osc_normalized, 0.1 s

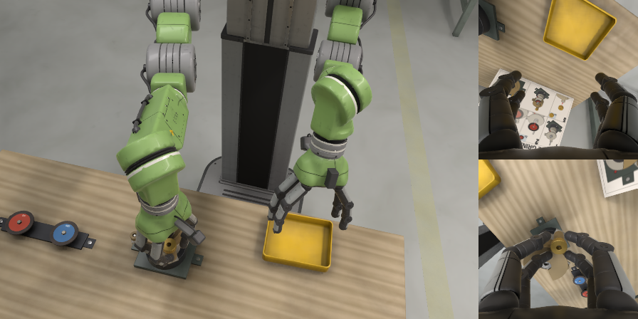R 625 -42 158, 0 0 -100, 91 -41 0, 20, tips 18 -18 147, 18 18 146, -18 18 147, -18 -18 147. L 520 200 187, 37 0 -93, -39 91 -16, 116, tips 18 66 147, 18 -66 147, -18 -66 147, -18 66 147. Base. Camera 941 148 859, -61 -13 -78, -25 97 3

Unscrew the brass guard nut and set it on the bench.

[0.000, -0.006, 0.001, -0.001, 0.002, 0.014, 0.78, 0.000, 0.031, -0.002, 0.000, -0.033, -0.001, 0.000, -0.033, -0.001, 0.000, 0.033, -0.001, 0.002, 0.000, -0.001, 0.000, 0.000, 0.000, -0.84, 0.000, 0.000, 0.000, 0.000, 0.000, 0.000, 0.000, 0.000, 0.000, 0.000, 0.000, 0.000, 0.000, 0.000, 0.000]
